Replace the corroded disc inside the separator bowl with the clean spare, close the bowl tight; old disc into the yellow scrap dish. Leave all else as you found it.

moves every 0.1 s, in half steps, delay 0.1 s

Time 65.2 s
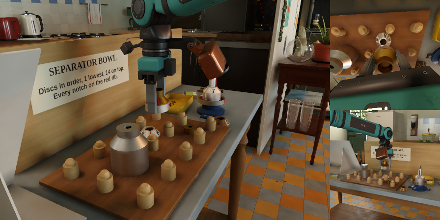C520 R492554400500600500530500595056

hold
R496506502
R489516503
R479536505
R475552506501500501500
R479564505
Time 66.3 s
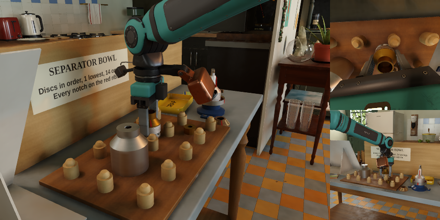C520 R487570402500600500530500595056

R501506499
hold
hold
R501500499500500500510
R501500499500500500506
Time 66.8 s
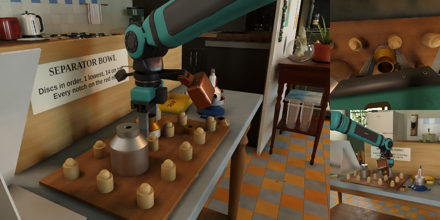C520 R487572402500600500530500595056

hold
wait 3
R501500496
hold
hold
R501500499
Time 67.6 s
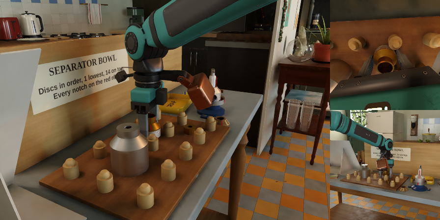C520 R487573402500600500530500595062

hold
R501498499501498499495
hold
hold
R501496499500500500495
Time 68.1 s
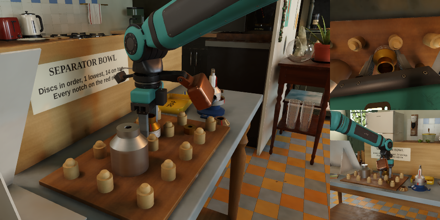C520 R487573402500600501529499596057

hold
R501496499500500500495
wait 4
R503494497
R503488497
R501480499
R506454503500498500500
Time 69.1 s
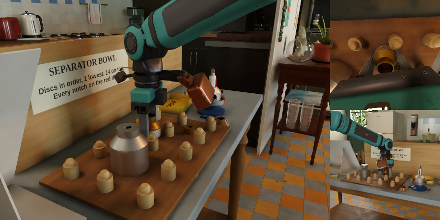C520 R487572402500600501529499596056

R514430511500494500500
R535412530500484500500
R554408551500472500500
R571414570500462500500
R582420580500458500500
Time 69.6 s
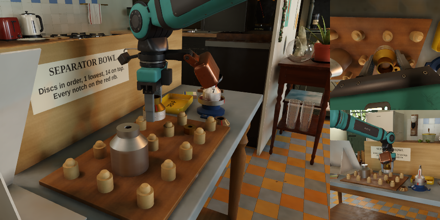C520 R492559406500600500522500598056

R589422584500454500500
R590424585501454499500
R592426587503454500500
R592430587503454500500
R593440591503454500500
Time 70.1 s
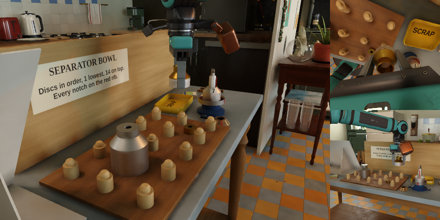C520 R509544424500600500489500599056

R595452589501454499500
R593472591501454499500
R590488585501456499500
R574498570501466499500
R554504551501476499500
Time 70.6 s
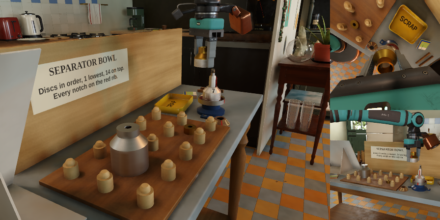C520 R528535442500600500457500590056

R529502527501486499500
R514502511
hold
hold
R501496499
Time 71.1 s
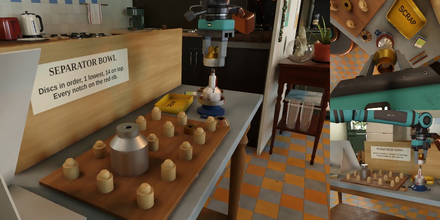C520 R535536449500600501447500585056

hold
R501500499
R501508499
R501522499
R501538499
R501548499
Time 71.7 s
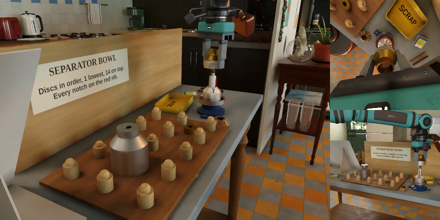C520 R535539450500600501447500585056

R501550499
R503546497
R503540497
R503534497
R501534499
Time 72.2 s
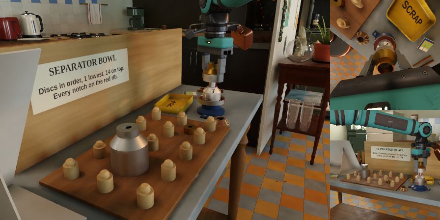C520 R535550450500600500447500585056

R501534499
R501532499
R500526497
R501516499
R500508497
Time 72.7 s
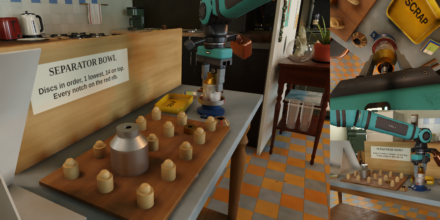C520 R535557450500600501447500585056

hold
hold
R501498499
hold
hold
R501498499499500501514
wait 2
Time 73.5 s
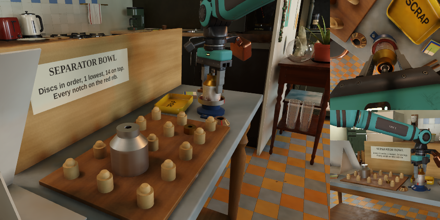C520 R535557450500600500447500585064

R503498497
R503490497
R503476497
R495454490501496499500
R488436478501486499500
